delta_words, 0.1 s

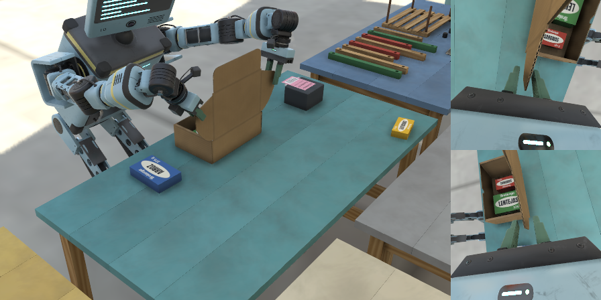R -92 772 1387, 40 78 48, 76 1 -65, 30. L 155 793 1673, -20 95 -22, -75 0 66, 26. Base. Camera 990, 0 54 84, 100 1 0

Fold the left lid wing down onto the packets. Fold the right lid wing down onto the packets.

R right 5 up 3 away 7 tipaway 0 close 4 L left 8 up 3 near 8 tipaway 0
